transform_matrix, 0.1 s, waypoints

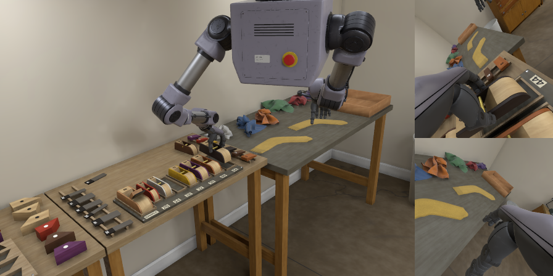R 628 -9 1017, -6 4 -100, 99 -11 -6, 96, tips 15 -12 123, 26 105 124, 5 106 125, -16 106 122, -40 102 103. L 286 403 943, 2 11 -99, -93 35 2, 51, tips 15 -13 125, 23 -79 125, 5 -80 125, -12 -43 56, -28 -40 51. Base. Camera -1209 -340 1698, 82 43 -39, 44 -90 -6
right matrix: 0.109 0.993 -0.056 0.628 0.993 -0.106 0.044 -0.009 0.038 -0.061 -0.997 1.017; gripper: 0.096; thumb: 0.015 -0.012 0.123; index: 0.026 0.105 0.124; middle: 0.005 0.106 0.125; ring: -0.016 0.106 0.122; little: -0.040 0.102 0.103
left matrix: -0.355 -0.935 0.017 0.286 -0.929 0.354 0.110 0.403 -0.109 0.023 -0.994 0.943; gripper: 0.051; thumb: 0.015 -0.013 0.125; index: 0.023 -0.079 0.125; middle: 0.005 -0.080 0.125; ring: -0.012 -0.043 0.056; little: -0.028 -0.040 0.051
base: 0.000 0.000 0.000

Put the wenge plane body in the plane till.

right matrix: 0.109 0.993 -0.056 0.627 0.993 -0.106 0.045 -0.009 0.038 -0.060 -0.997 1.017
left matrix: -0.329 -0.944 0.027 0.283 -0.939 0.330 0.098 0.395 -0.102 0.007 -0.995 0.933; gripper: 0.037; thumb: 0.021 -0.069 0.101; index: 0.020 -0.049 0.117; middle: 0.005 -0.051 0.115; ring: -0.012 -0.042 0.056
